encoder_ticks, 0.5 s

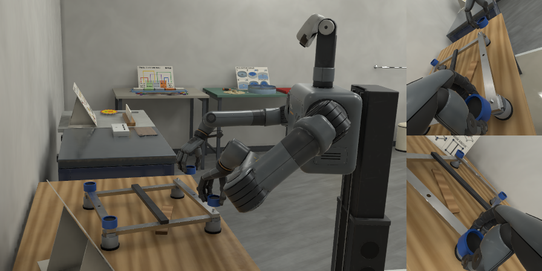R joints -13 70 6 102 91 -56 -37, 476 -479 136, 0 0 -100, 82 57 0, 44, tips 17 19 123, 27 80 125, 6 79 124, -15 73 121. L joints 49 33 -84 125 19 -71 60, 373 -105 137, 0 4 -100, -70 72 3, 44, tips 17 -16 124, 26 -77 125, 6 -77 125, -15 -71 121. Torso joints 735. Base. Camera 403 1437 712, 1 -98 -22, -100 -2 3
1898,2843,2117,3205,3079,1414,1629,44,17,19,123,27,80,125,6,79,124,-15,73,121,2605,2424,1098,3473,2267,1235,2729,44,17,-16,124,26,-77,125,6,-77,125,-15,-71,121,735,0,0,2048

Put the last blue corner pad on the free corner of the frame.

2095,2801,2000,3044,3094,1357,1523,29,18,36,120,26,68,124,6,72,124,-15,73,121,2673,2404,1079,3404,2408,1388,2514,29,19,-29,121,26,-69,124,6,-72,124,-15,-71,121,735,0,0,2048
